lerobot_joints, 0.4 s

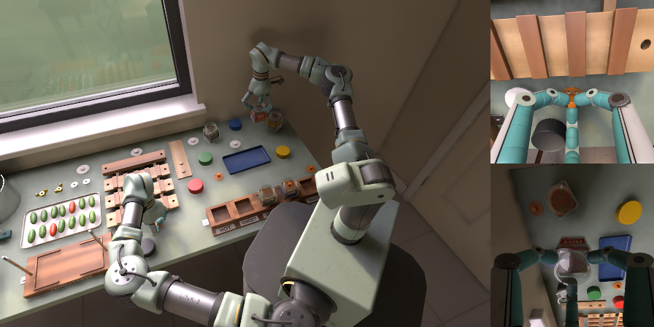R joints 120 60 -119 72 -112 112 45, 508 -511 154, 0 0 -100, -29 96 0, 48, tips 0 -31 134, 28 16 133, -28 16 133. L joints 87 18 -91 73 -126 105 -81, 587 94 8, 0 0 -100, -21 -98 0, 8, tips 0 11 134, 11 -6 134, -11 -7 134. Torso joints 260. Base. Camera 73 360 929, 32 -56 -76, -86 -50 1
{"right_j1.pos": 120.4, "right_j2.pos": 60.4, "right_j3.pos": -119.4, "right_j4.pos": 72.3, "right_j5.pos": -112.0, "right_j6.pos": 112.0, "right_j7.pos": 45.0, "right_grip.pos": 34, "right_thumb_x.pos": 0.0, "right_thumb_y.pos": -31.1, "right_thumb_z.pos": 133.8, "right_index_x.pos": 28.2, "right_index_y.pos": 15.9, "right_index_z.pos": 132.9, "right_middle_x.pos": -28.1, "right_middle_y.pos": 15.7, "right_middle_z.pos": 133.4, "left_j1.pos": 86.5, "left_j2.pos": 18.5, "left_j3.pos": -91.0, "left_j4.pos": 72.9, "left_j5.pos": -126.0, "left_j6.pos": 105.0, "left_j7.pos": -80.6, "left_grip.pos": 6, "left_thumb_x.pos": 0.0, "left_thumb_y.pos": 11.5, "left_thumb_z.pos": 133.7, "left_index_x.pos": 10.5, "left_index_y.pos": -6.2, "left_index_z.pos": 134.0, "left_middle_x.pos": -10.9, "left_middle_y.pos": -6.5, "left_middle_z.pos": 133.6, "t1.pos": 260.3, "forward.pos": 0.0, "left.pos": 0.0, "turn_left.pos": 0.0}

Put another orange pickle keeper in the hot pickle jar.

{"right_j1.pos": 121.4, "right_j2.pos": 60.6, "right_j3.pos": -119.3, "right_j4.pos": 75.7, "right_j5.pos": -111.9, "right_j6.pos": 112.2, "right_j7.pos": 45.3, "right_grip.pos": 23, "right_thumb_x.pos": 0.0, "right_thumb_y.pos": -18.2, "right_thumb_z.pos": 127.4, "right_index_x.pos": 7.5, "right_index_y.pos": 6.3, "right_index_z.pos": 120.9, "right_middle_x.pos": -8.3, "right_middle_y.pos": 4.9, "right_middle_z.pos": 122.1, "left_j1.pos": 87.8, "left_j2.pos": 18.5, "left_j3.pos": -90.3, "left_j4.pos": 73.1, "left_j5.pos": -126.1, "left_j6.pos": 107.0, "left_j7.pos": -80.6, "left_grip.pos": 0, "left_thumb_x.pos": 0.0, "left_thumb_y.pos": 7.0, "left_thumb_z.pos": 128.6, "left_index_x.pos": 1.7, "left_index_y.pos": -1.2, "left_index_z.pos": 126.1, "left_middle_x.pos": -2.9, "left_middle_y.pos": -2.1, "left_middle_z.pos": 126.6, "t1.pos": 257.5, "forward.pos": 0.0, "left.pos": 0.1, "turn_left.pos": 0.0}
